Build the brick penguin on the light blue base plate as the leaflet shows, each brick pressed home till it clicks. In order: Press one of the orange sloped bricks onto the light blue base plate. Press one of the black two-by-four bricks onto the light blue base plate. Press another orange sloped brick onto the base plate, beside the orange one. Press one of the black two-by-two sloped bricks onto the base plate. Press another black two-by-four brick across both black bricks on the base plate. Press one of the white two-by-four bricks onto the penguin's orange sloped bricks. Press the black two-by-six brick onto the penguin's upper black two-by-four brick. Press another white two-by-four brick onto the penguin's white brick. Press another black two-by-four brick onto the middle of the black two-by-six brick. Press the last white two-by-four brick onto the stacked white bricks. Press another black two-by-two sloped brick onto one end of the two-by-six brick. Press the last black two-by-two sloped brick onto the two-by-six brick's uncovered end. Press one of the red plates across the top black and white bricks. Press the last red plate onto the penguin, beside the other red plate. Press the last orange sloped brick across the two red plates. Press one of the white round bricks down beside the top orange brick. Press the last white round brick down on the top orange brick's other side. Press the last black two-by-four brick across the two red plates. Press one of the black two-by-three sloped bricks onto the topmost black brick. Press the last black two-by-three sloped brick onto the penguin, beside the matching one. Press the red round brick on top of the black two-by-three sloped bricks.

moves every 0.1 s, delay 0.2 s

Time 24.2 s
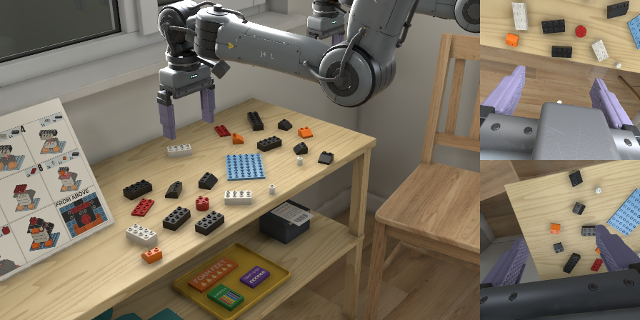C528 R550620605500600500430500429094e623571552 L469621516500600500570500571094e540573461

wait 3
Le503500505
hold
Le502499507
hold
Le500499508
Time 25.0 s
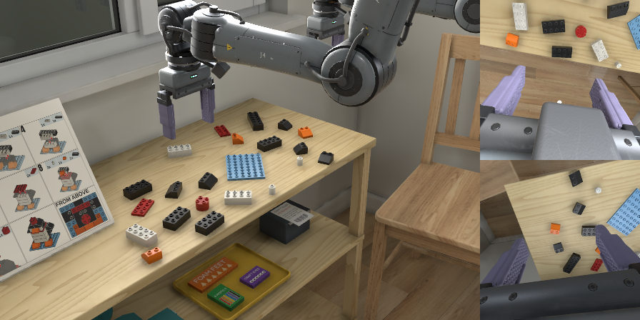C528 R550620605500600500430500429094e623571552 L469621516500600500570500571094e541573462

L506500496
L515500490
L524501483
L530501479
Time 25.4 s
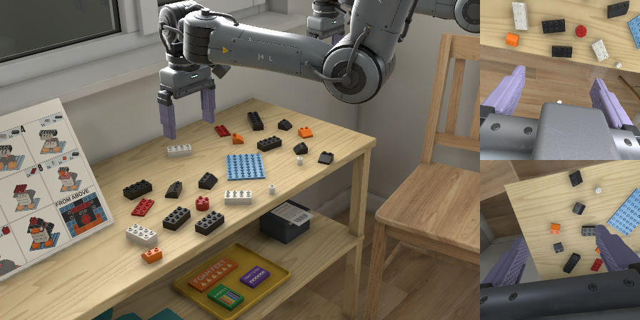C528 R549620605500600500430500429094e623572552 L469621515500600500570500571094e543573465

L528500481
L521500485e523501495
L512500491e514500501
hold
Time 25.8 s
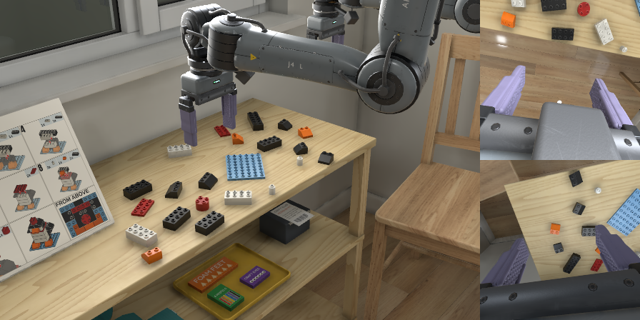C528 R550620604500600500430500429094e623572552 L481621507500600500570500571094e556575459

L501500500
hold
hold
B503501500
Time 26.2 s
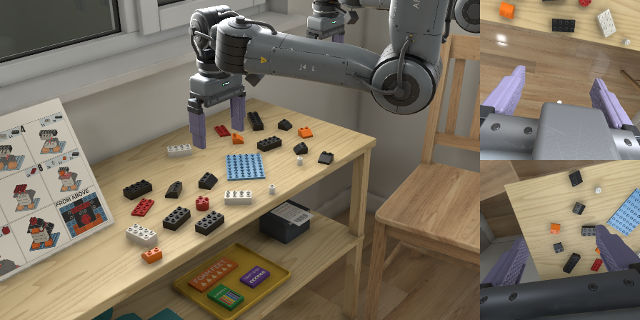C528 R549620605500600500430500429094e623572552 L484621504500600500570500571094e559575459

B511502500
B523504500
B536507500
B546509500
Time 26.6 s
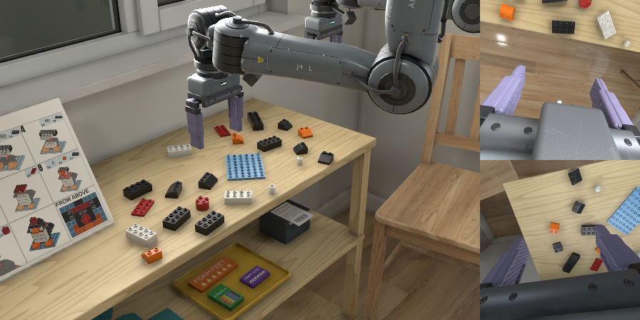C528 R547620606500600500430500429094e622572553 L482621506500600500570500571094e558575460

B553511500
B558512500
B560512500
B560511500
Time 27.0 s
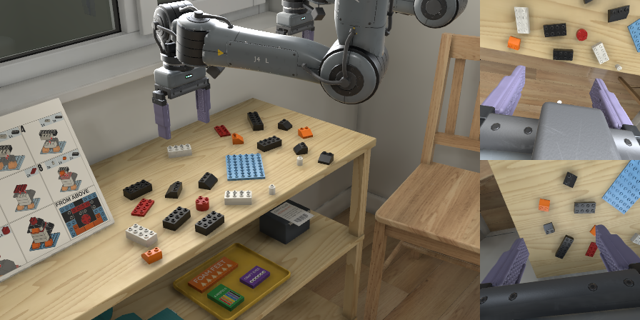C528 R529620618500600500430500429094e605572564 L463621518500600500570500571094e541575471

B557511500
B551510500
B544509500
B534507500
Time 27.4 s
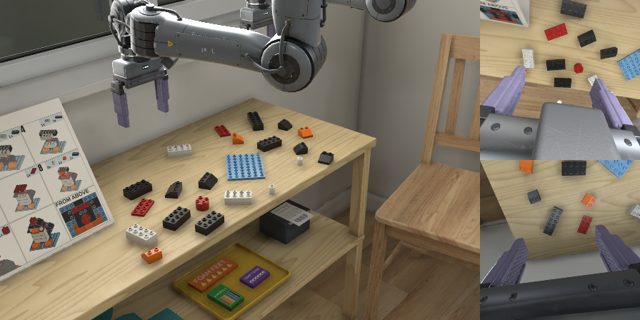C528 R509620632500600500430500429094e582572579 L443621532500600500570500571094e518575486

B523504500
B511502500
hold
hold
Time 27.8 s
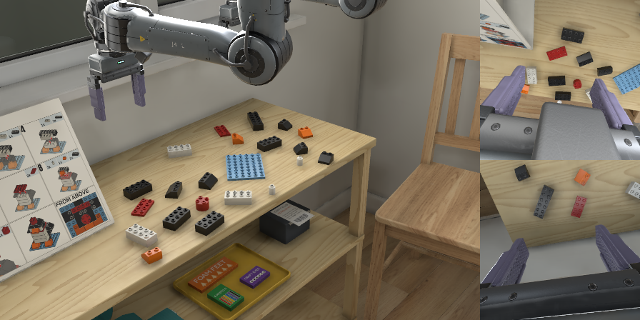C528 R495620641500600500430500429094e569571588 L429621541500600500570500571094e505575495

hold
hold
hold
hold
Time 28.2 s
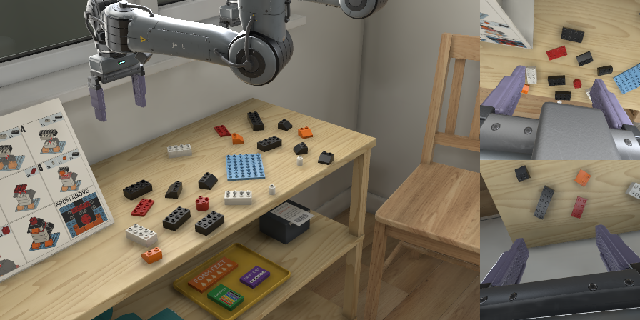C528 R495620641500600500430500429094e568572589 L429621541500600500570500571094e505575495

hold
R497498501501499500500
R491495502503498501500
R483491504506497503500
R476486504509495504500
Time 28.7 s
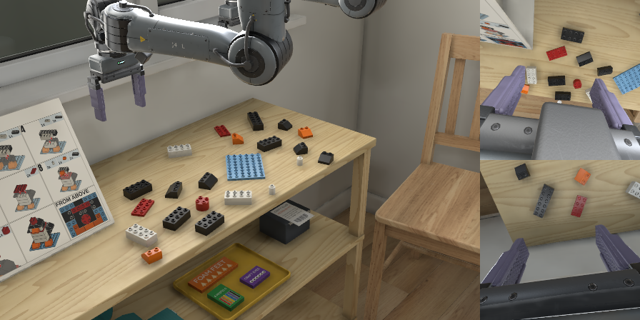C528 R494619641500600501430501428094e568571589 L429621541500600500570500571094e504575496

R469482503512493505500
R464479501513492507500
R459476498514490509500
R456475492515488510500
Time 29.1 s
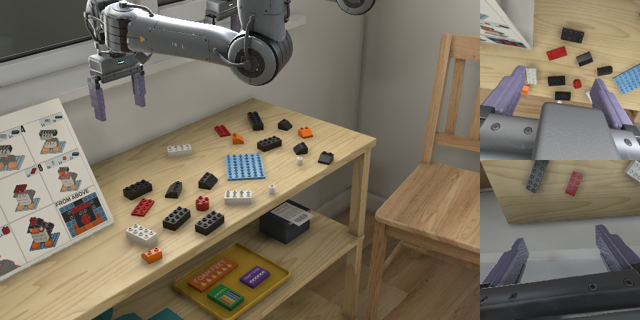C528 R482613643493598517437508423094e567570594 L429621541500600500570500571094e504575496

R456476485515487510500e495490524
R458480477513485510500e496488527
R463486471511483510500e496487526
R470493465509481509500e497486526
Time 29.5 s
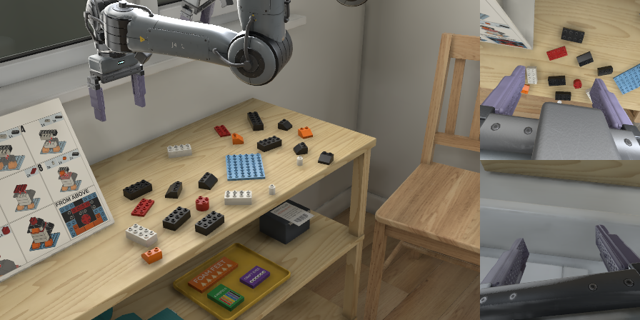C528 R465603640477591534448518417094e565566603 L429621541500600500570500571094e504575495

R480503461507480506500e498485527
R491513460504480503500e498483526
R502521462502481501500e499482526
R513528466499482498500e499480527
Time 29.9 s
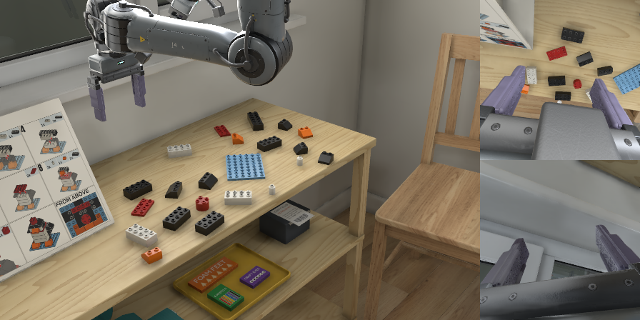C528 R450601623455581537473528408094e563560615 L429621541500600500570500571094e504575496

R525534474496483493500e499478526
R534535483494485490500e499475526
R539532491492487488500e497472526
R544528500491491485500e496470525
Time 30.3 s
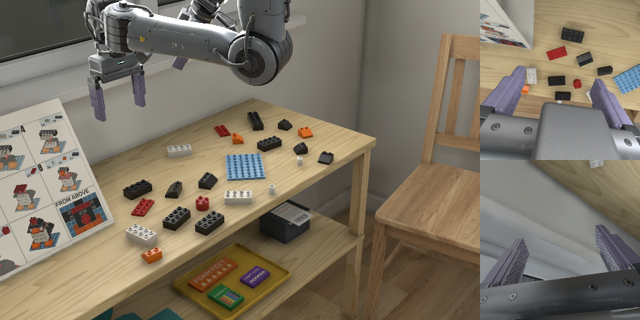C528 R457614610451584523500526404094e563550627 L429621541500600500570500571094e504575496

R550523510491495482500e496470522
R553517517492499480500e497472519
R553512520494502480500e498475516
R548508520496504482500e499479512
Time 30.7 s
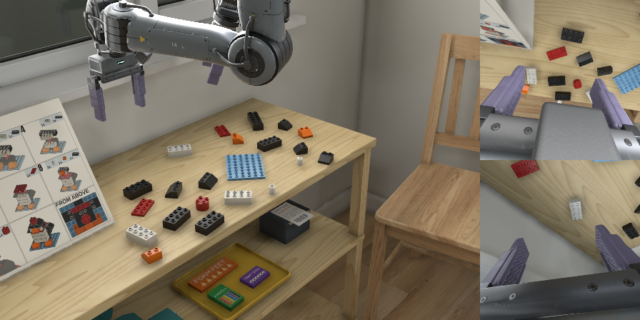C528 R478625610470595506516511402094e563538638 L429621541500600500570500571094e504575496

R541504518497505485500e499482509
R532501515498504488500e499486507
R521499511499503492500e499491504
R511499505499502495500e499495502
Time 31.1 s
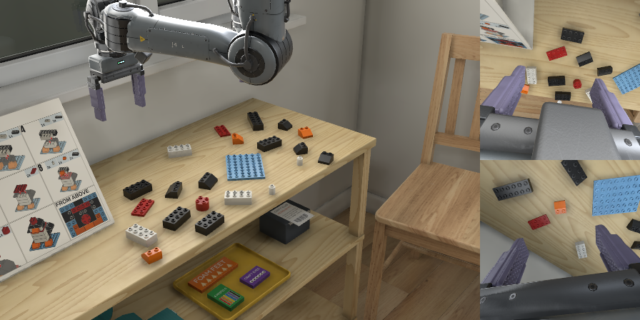C528 R497628617492600501512502401094e563528644 L429621541500600500570500571094e504575496

R503500501500501498500
R500500500
hold
hold
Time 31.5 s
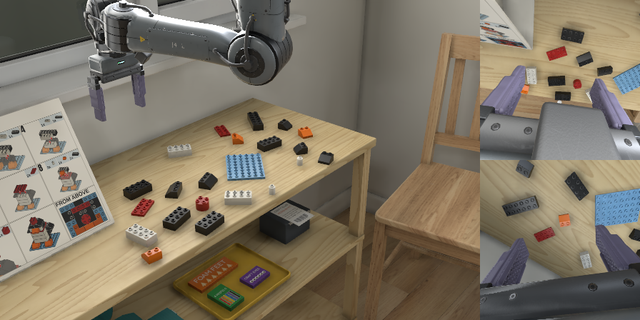C528 R503628620500600500509500400094e563526646 L429621541500600500570500571094e504575495

hold
L499499503500501501500
L496497509501502502500
L492495516502504504500
L490493522503505506500
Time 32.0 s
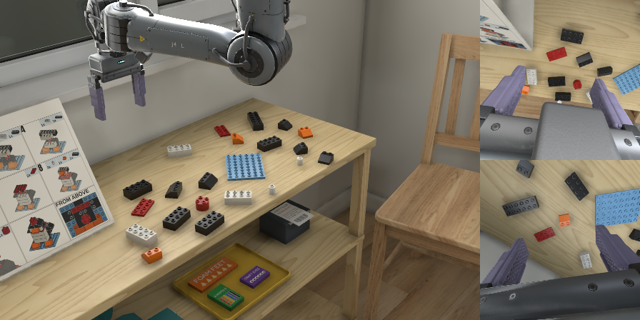C528 R503628620500600500509500400094e563526646 L429620542499600500571501570094e504575495

L489490529504507508500
L489488535505509509500
L490487540506511510500
L493487544506513511500
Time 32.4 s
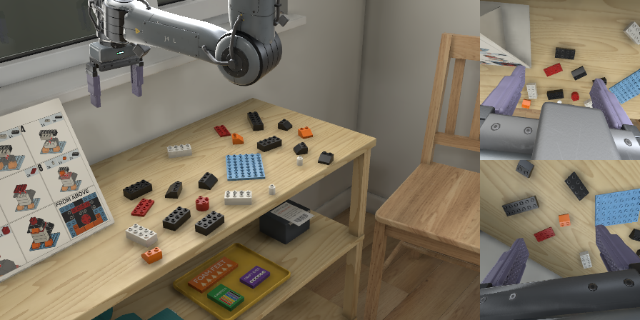C528 R503628620500600500509500400094e563526646 L425617553489599506577505564094e499575495

L497487547506514511500
L502487548507514510500
L508486547507513510500e470494497
L514484543507510509500e465492496
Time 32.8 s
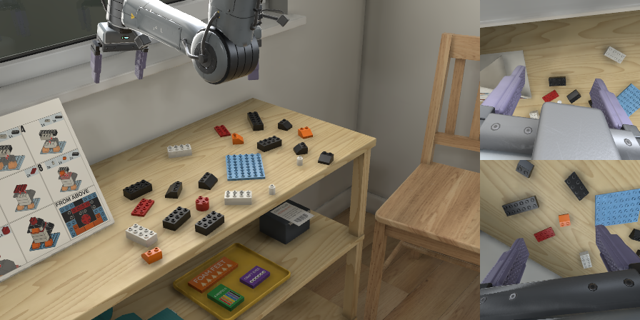C528 R502628620500600500509500400094e563526646 L423611573476595519587513548094e489574493

L517483536506507508500e466490495
L523485529506505506500e466487495
L527491520505504504500e465485494
L527499509504503503500e466484493
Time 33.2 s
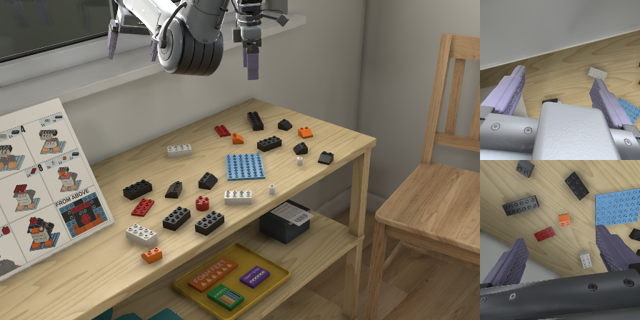C528 R502628620500600500509500400094e563526646 L430604591467589531591521537094e474571492

L527507502502502501500e466482493
L525513498501503498500e466479497
L521516497501504494500e466476499
L516520494500504491500e467474501
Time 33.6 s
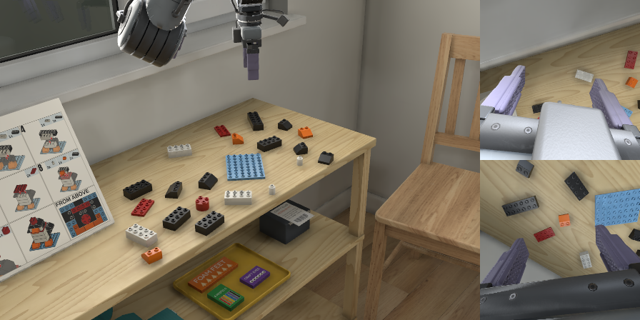C528 R503628620500600500509500400094e563526646 L441604594464586537591523535094e458563489

L510523489498503489500e468471502
L503523482495501489500e470470502
L497523474493499489500e472469501
L492522467492496489500e475469498
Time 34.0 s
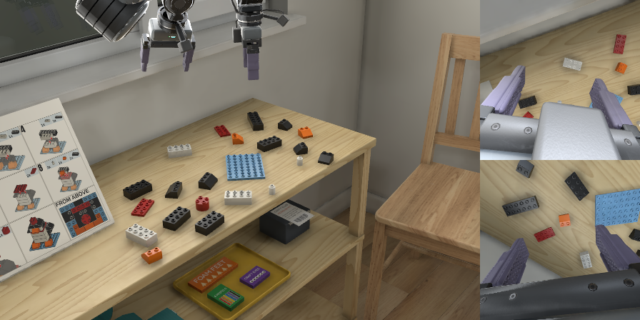C528 R503628620500600500509500400094e563526646 L448613591476590538595513530094e443551490

L487519461490493490500e478471497
L485516460490492491500e482473496
R500500500 L484513460490491492500e485475495
L483509461490490493500e487477495
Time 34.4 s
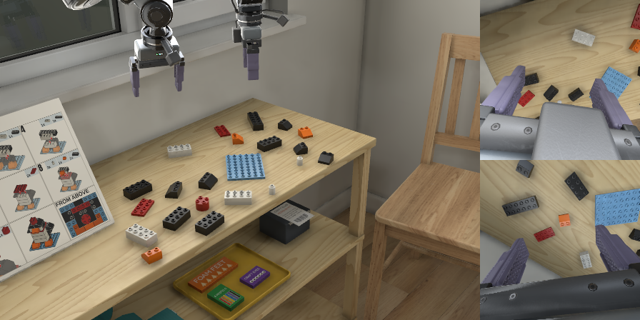C528 R502628620500600500509500400094e563526646 L444624575490597523593502536094e432538489

L484506463491490494500e489479495
L486504467492491495500e492483495
L488503473494492497500e494487496
L491502479495494498500e495489497
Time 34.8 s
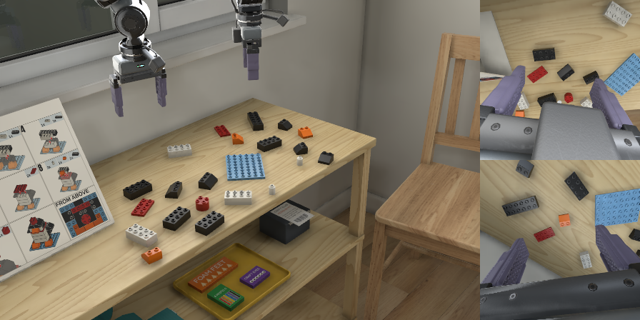C528 R502628620500600500509500400094e563526646 L437627559496600509588499548094e426528487

L494501485496496498500e497493498
L496500491498497499500e499496499
hold
hold
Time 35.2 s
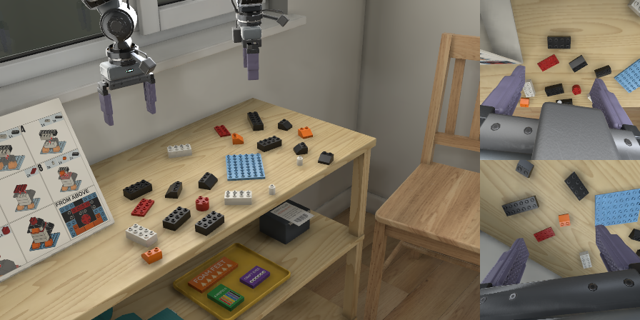C528 R502628620500600500509500400094e563526646 L432628549500600501582500557094e424523485

hold
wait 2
R500503500e501503501 L500503500e500503501
R500509500e501509501 L500508500e500509501
R500515500e500515500 L500514500e500515500
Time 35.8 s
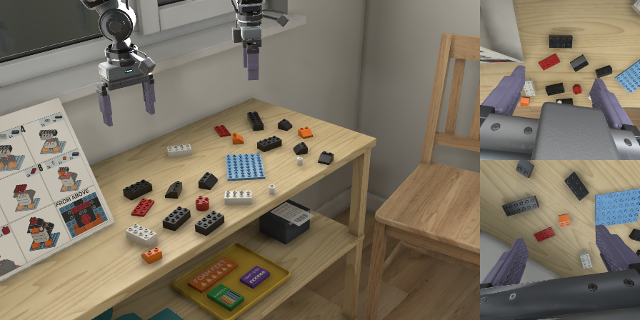C528 R502628620500600500509500400094e563526646 L432628549500600500582500558094e424522485

R500520500e500519500 L500520500e500519501
R500524500e500522499 L500525500e501523501
R500524500e500522499 L500524500e501523501
R500522500e500521500 L500522500e501521501
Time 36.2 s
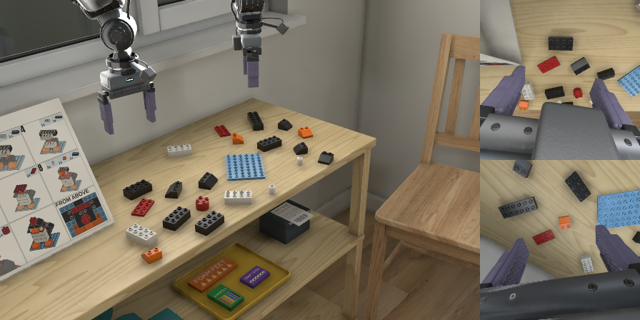C528 R502633620500600500509500400094e563532645 L432633549500600500582500558094e424528485

R500521500e501520500 L500521500e500520501
R500518500e501519501 L500519500e500519500
R500518500e501519501 L500518500e500520500
R500519500e500519501 L500518500e500520500
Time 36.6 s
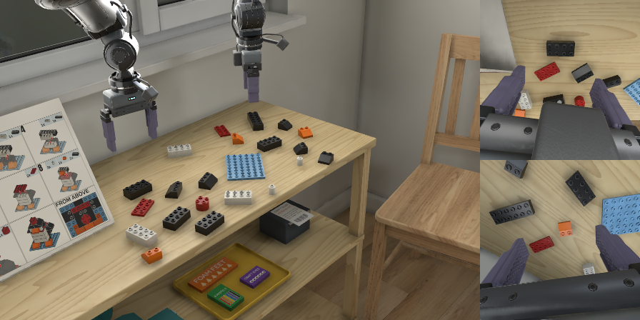C528 R502645620500600500509500400094e563542645 L432645549500600500582500558094e424538486

R500521500e500520500 L500521499e500521500
R500521500e500521500 L500522499e500521501
R500520500e501521500 L500520500e500521501
R500519500e501520500 L500519501e500520501
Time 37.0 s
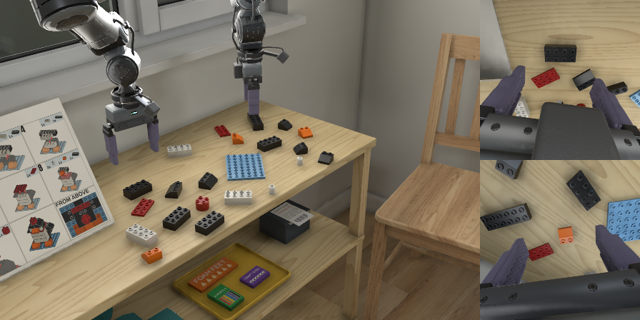C528 R502654620500600500509500400094e562550645 L432654549500600500582500558094e424547485

R500519500e500519500 L500519500e500520500
R500517500e500518501 L500517500e500519500
R500512500e501515502 L500512500e499516499
R500506501 L500505500
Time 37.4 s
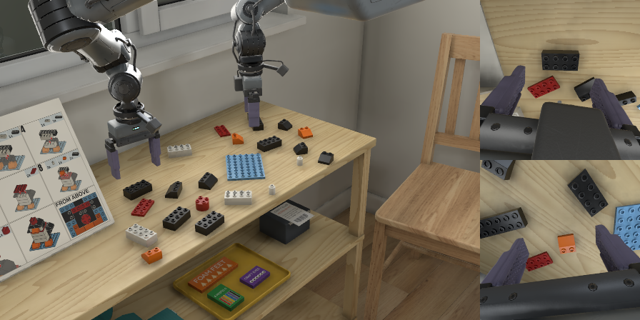C528 R503663620500600500509500400094e563560645 L432663549500600500582500558094e424556485

hold
hold
R500501499
hold
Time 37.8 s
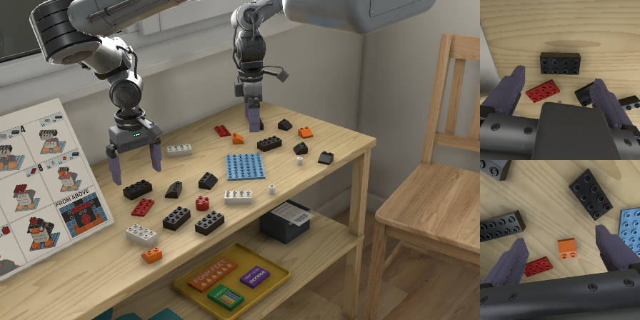C528 R502666620500600500509500400094e563563646 L432666549500600501582500558094e424560485

R500500500500500500460 L500501500500500500484
R490498497500500500460 L499502501499493499500
R476495494500500500460 L498505502499485499500
R473499493 L497504502500487500500
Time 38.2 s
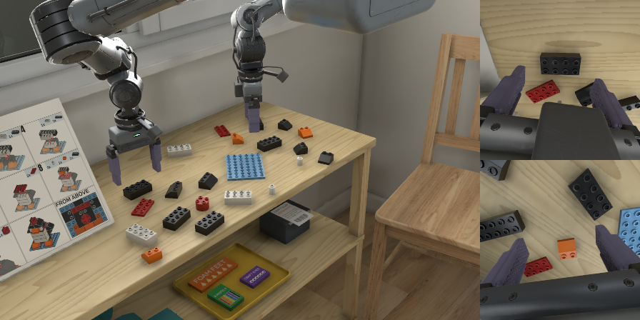C528 R502666620500600500509500400094e563563646 L432666549500600500582500558094e424560485

R481507494500500500460 L498501501500494500500
R492509496500500500470
hold
hold
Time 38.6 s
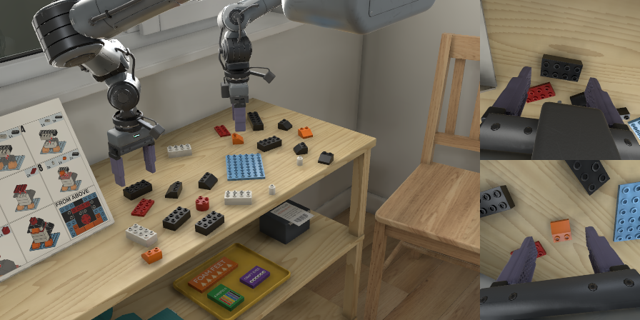C528 R493666618500600500509500400061e554565641 L431667549500600500571500570078e425562486

R499500501
hold
hold
hold
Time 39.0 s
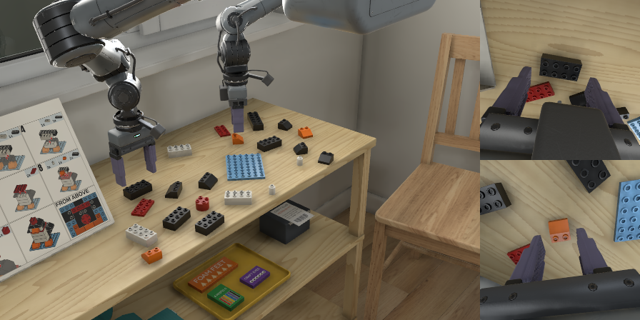C528 R492667618500600500509500400046e554565641 L431667550501600500571500570078e425562486

R500511500
R500521501
R500521500
R500515499500500500460
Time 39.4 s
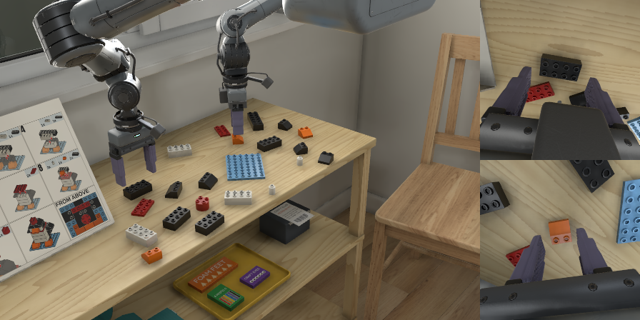C528 R492669618500600500509500400046e553566640 L431667550501600500571500570078e425562486

R500510500500500500460
R500507500500500501460
hold
R500501500500500500460
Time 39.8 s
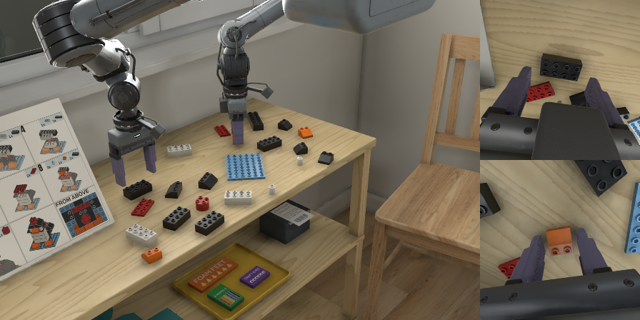C528 R492677618500600500509500400046e552570637 L431667550501600499571500570078e425562486

R499500501500500500469
hold
hold
hold
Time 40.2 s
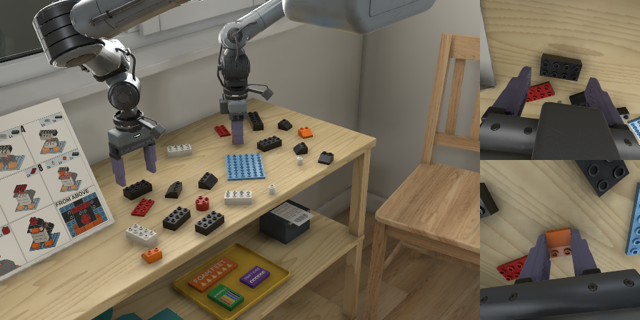C528 R492677618500600500509500400031e552570637 L431667550501600500571500570078e425562486

hold
R501489497
R504480492
R510481479500501500500e503493507
R516485463
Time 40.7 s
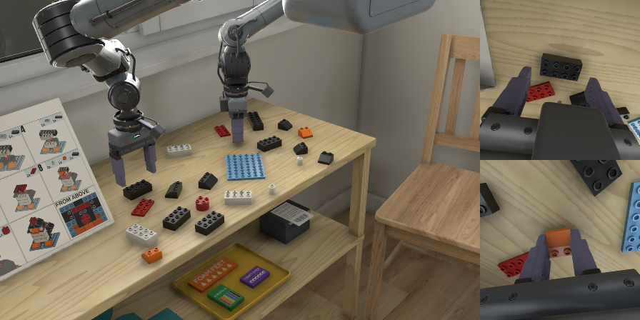C528 R492674617499600500509500400031e553569638 L431667549501600499571500570078e425562486

R520490454500501499500
R521496453500502499500 L500500499
R518501458
R515505466499501500500
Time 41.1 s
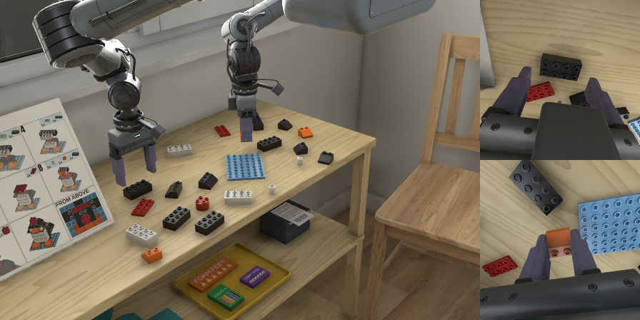C528 R499668600500600500507500400031e554569639 L431667549501600499571500570078e425562486

R509510479
R504512491
R501508497
hold
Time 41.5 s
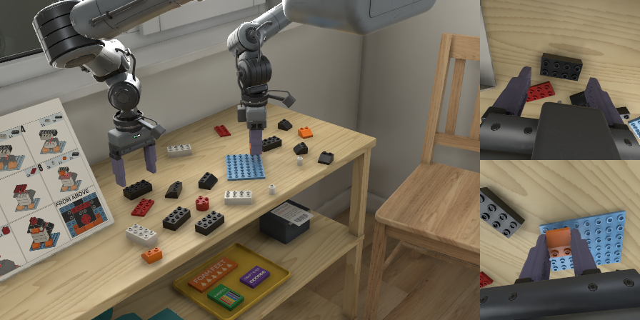C528 R504671587500600499506499400031e554574635 L431667549501600499571500570078e425562486

hold
hold
R500503500 L500511500
R500505500 L500521501
R500504500 L501520500
